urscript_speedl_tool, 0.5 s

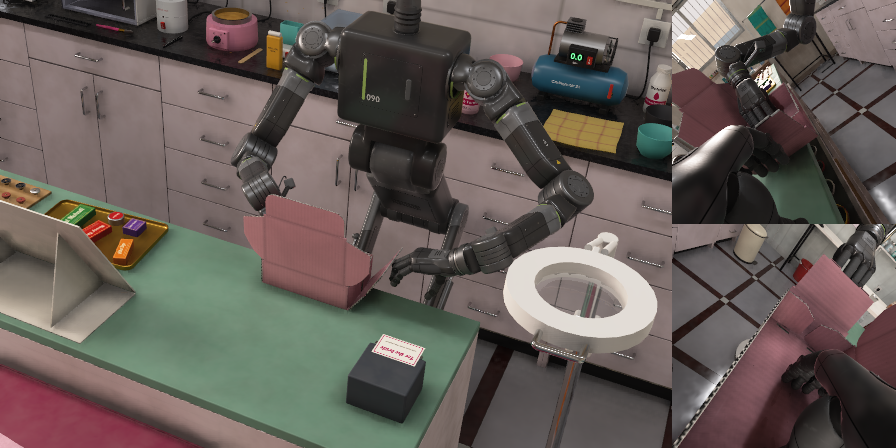R -13 1189 1624, 0 100 -1, 91 0 -42, 75, tips 15 4 124, 21 94 125, 4 93 124, -12 95 121, -28 95 107. L 231 1147 1534, -29 95 13, 86 31 -41, 60, tips 15 -9 125, 21 -84 126, 4 -84 125, -13 -85 122, -28 -86 109. Camera 2005, 3 54 84, 100 -5 0

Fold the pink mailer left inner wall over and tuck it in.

speedl(in_tool([0.000, 0.000, 0.000, 0.00, 0.00, 0.00]), a=5) # right
rq_move(47) # right
set_thumb([0.000, 0.000, 0.000]) # right
set_index([0.000, 0.000, 0.000]) # right
set_middle([0.000, 0.000, 0.000]) # right
set_ring([0.000, 0.000, 0.000]) # right
set_little([0.000, 0.000, 0.000]) # right
speedl(in_tool([0.000, -0.129, 0.017, -0.04, 0.00, 0.00]), a=5) # left
rq_move(96) # left
set_thumb([0.000, 0.000, 0.000]) # left
set_index([0.000, 0.000, 0.000]) # left
set_middle([0.002, -0.002, 0.000]) # left
set_ring([0.000, 0.000, 0.000]) # left
set_little([0.000, 0.000, 0.000]) # left
